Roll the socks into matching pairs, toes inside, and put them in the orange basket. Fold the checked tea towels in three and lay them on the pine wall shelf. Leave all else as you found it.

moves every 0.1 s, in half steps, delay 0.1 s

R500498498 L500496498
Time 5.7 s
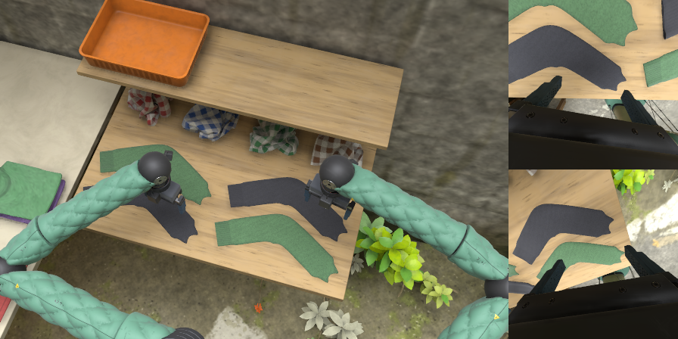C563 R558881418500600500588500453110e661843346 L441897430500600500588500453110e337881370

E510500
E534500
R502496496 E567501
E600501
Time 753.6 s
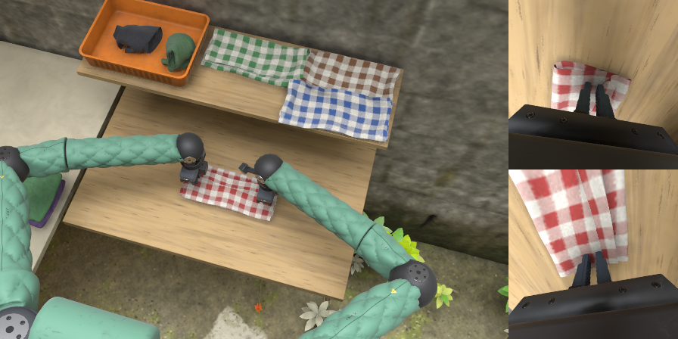C563 R518922444501600503528496596011e603848350 L460922461501600504528496596011e336855435

R499500498 L499500498
hold
R499500498 L499500498
hold
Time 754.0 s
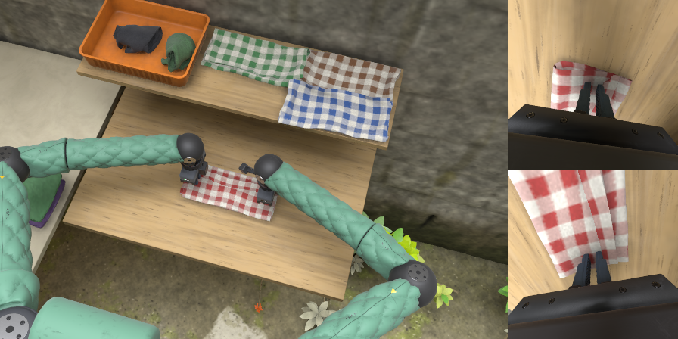C563 R518923444501600503528496596011e603848350 L460923461501600503528496596011e336855435

R498498499500500500508 L498500501502500499508
R501496502 L499498504
R502498506500500500516 L502498506500500500516
R502498508 L502496508
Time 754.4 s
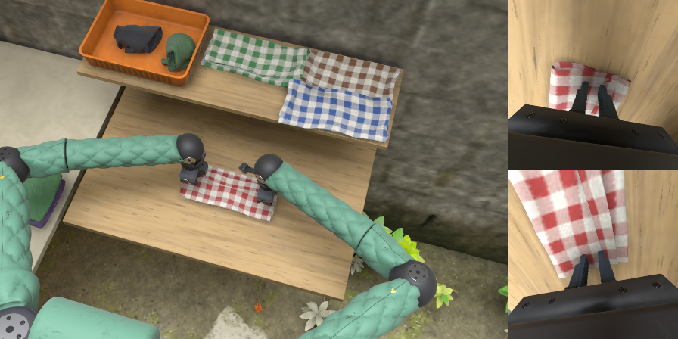C563 R518923444501600503528496596027e602848350 L460923462502600504528496596027e336855435

R500500508500500500509 L502496508500500500509
R500498508 L500496508
R500498508500500500508 L502498508500500500508
R502496508 L502498508
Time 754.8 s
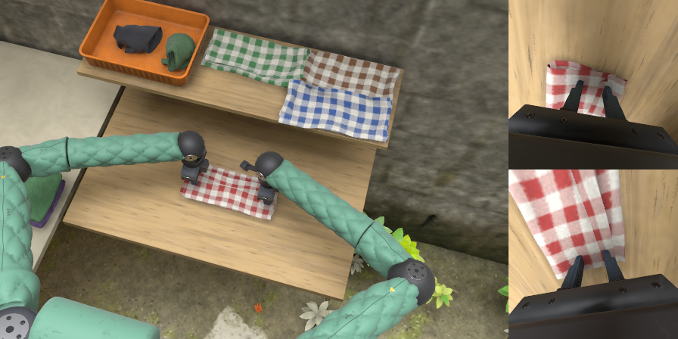C563 R519923446501600503528497596044e602849351 L461923464501600504528496596044e337855435

R502498508500500500508 L502498508500500500508
R502498508 L502498508
R500498508500500500509 L502498508500500500509
R500498508 L502498508
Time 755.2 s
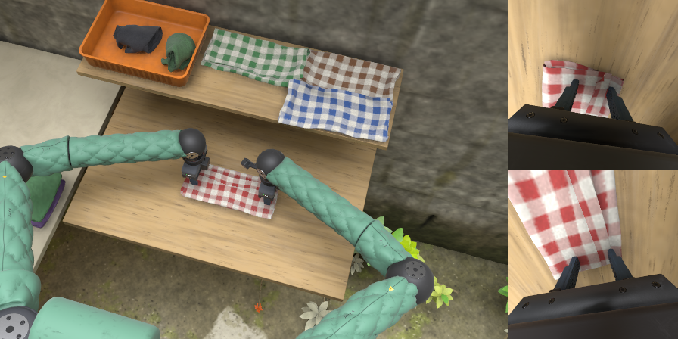C563 R520923448501600503528497596061e601849352 L462923466501600504528496596060e338855436

R500498508502500499508 L502498508502500499508
R502498508 L502498508
R502498508500500500508 L500498508500500500508
R503498510 L500500508
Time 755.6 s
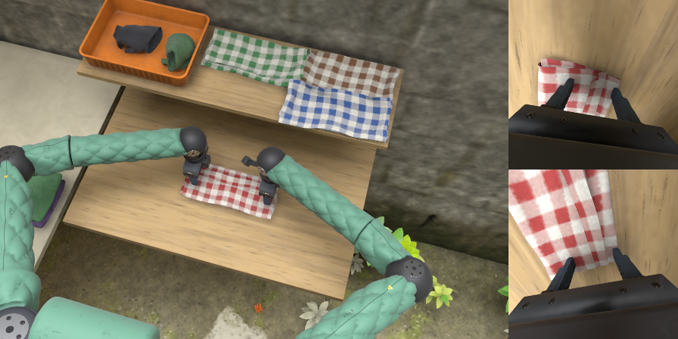C563 R520923450501600503528496596077e601849353 L462923468501600504528496596077e339855436

R503500510500500500508 L500500508500500500509
R502498508502500499500 L502498508
R500498506 L502498508
hold
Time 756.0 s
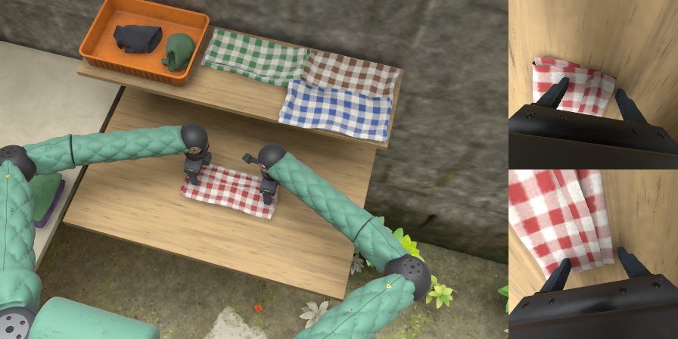C563 R521923452501600503528497596086e600849354 L463923470501600503528496596086e340855436

hold
R500498500
hold
R499496498500500500500
hold
R500494500
R501494502502500499500
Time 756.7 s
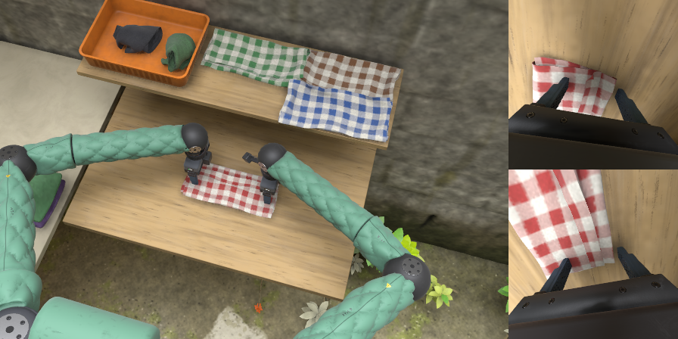C563 R521923453501600503528497596085e600849354 L463923470501600503528496596086e340855436

R501494502
R502496506
R505498509
R507498515
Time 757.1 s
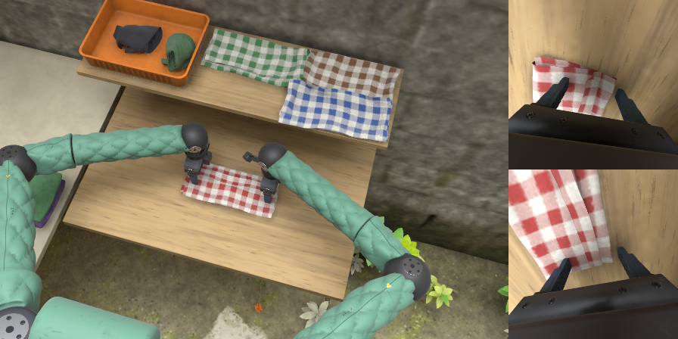C563 R521923453501600503528496596085e599849354 L463923470501600503528496596086e340855436

R507498517
R508496520
R511496522
R507496515
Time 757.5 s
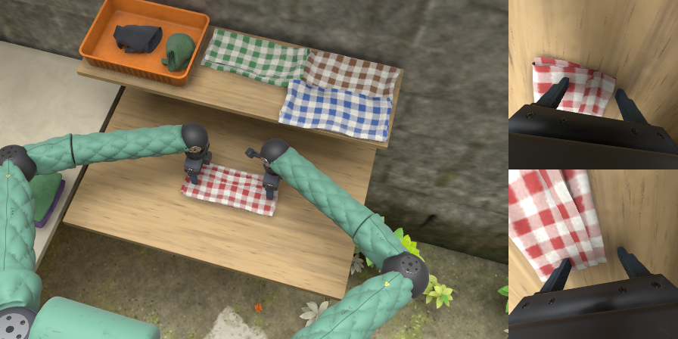C563 R523923457501600503528497596085e598849355 L463923470501600503528496596086e340855436

hold
hold
hold
R500496500
R501494502
